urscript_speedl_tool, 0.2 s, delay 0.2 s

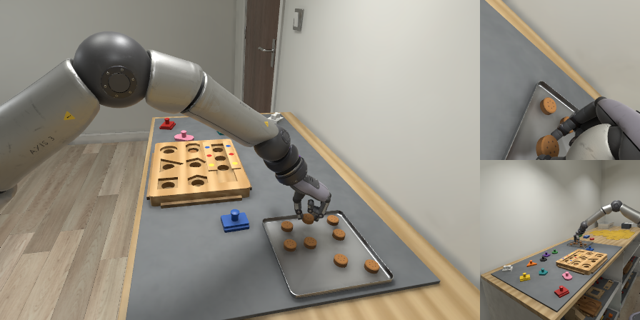R 166 405 490, 0 100 0, 99 0 -12, 12, tips 12 21 105, 12 55 106, 5 37 57, -8 34 51. Base. Camera 1250, 2 48 88, 100 -3 0

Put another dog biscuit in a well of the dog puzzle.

speedl(in_tool([0.120, -0.191, -0.011, 0.00, 0.00, 0.00]), a=5)
rq_move(255)
set_thumb([0.000, 0.000, 0.000])
set_index([0.000, 0.000, 0.000])
set_middle([0.000, 0.000, 0.000])
set_ring([0.000, 0.000, 0.000])
set_base([0.000, 0.000, 0.00])
